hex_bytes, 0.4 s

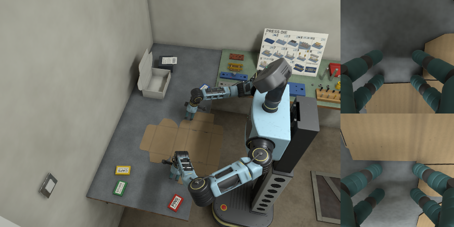R 40 1443 1084, -21 98 5, -24 0 -97, 35, tips 19 -26 131, 19 26 131, -19 25 131, -19 -25 131. L -64 1443 664, -21 98 5, 24 0 97, 34, tips 19 25 131, 19 -25 131, -19 -25 131, -19 26 131. Base. Camera 1462, -5 79 61, 100 6 0

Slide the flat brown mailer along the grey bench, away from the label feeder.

8128057F7800800800AE78008008008008008008008008008008008007F17FB7FD800800800B068008008008008008008007F17FF800800800800800800
